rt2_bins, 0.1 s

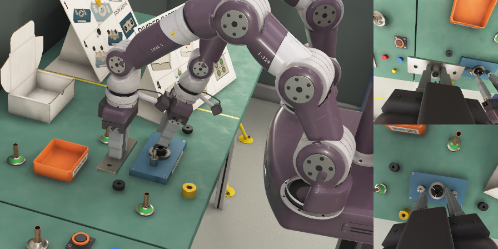R 406 -123 83, 31 6 -95, 19 -98 1, 46. L 484 81 158, 0 0 -100, -14 -99 0, 24. Base. Camera 276 1213 948, 5 -85 -52, -98 -13 12

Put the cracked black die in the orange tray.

0 128 128 124 128 128 128 129 128 128 128 128 128 128 254 128 128 128
